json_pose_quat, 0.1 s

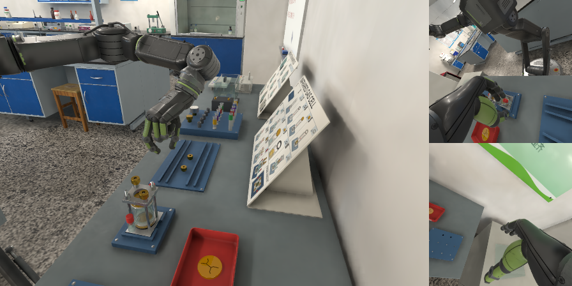R 501 -146 425, 0 0 -100, 100 0 0, 96, tips 15 -12 123, 21 106 124, 4 106 125, -13 107 122, -28 104 102. L 444 372 166, 5 -12 -99, 50 86 -8, 26, tips 15 -26 124, 24 -67 125, 6 -68 125, -10 -41 65, -22 -39 59. Base. Camera 787 -55 467, -38 79 -48, 90 44 1
{"right": {"position": [0.501, -0.146, 0.425], "rotation": [0.001, -0.707, -0.707, 0.001], "gripper": 0.096, "thumb": [0.015, -0.012, 0.123], "index": [0.021, 0.106, 0.124], "middle": [0.004, 0.106, 0.125], "ring": [-0.013, 0.107, 0.122], "little": [-0.028, 0.104, 0.102]}, "left": {"position": [0.444, 0.372, 0.166], "rotation": [0.039, 0.257, 0.964, -0.054], "gripper": 0.026, "thumb": [0.015, -0.026, 0.124], "index": [0.024, -0.067, 0.125], "middle": [0.006, -0.068, 0.125], "ring": [-0.010, -0.041, 0.065], "little": [-0.022, -0.039, 0.059]}, "base": [0.000, 0.000, 0.000]}

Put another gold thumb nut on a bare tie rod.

{"right": {"position": [0.501, -0.147, 0.424]}, "left": {"position": [0.429, 0.426, 0.144], "rotation": [0.053, 0.006, 0.998, -0.044], "thumb": [0.014, -0.026, 0.124], "middle": [0.006, -0.067, 0.125], "little": [-0.021, -0.039, 0.058]}}
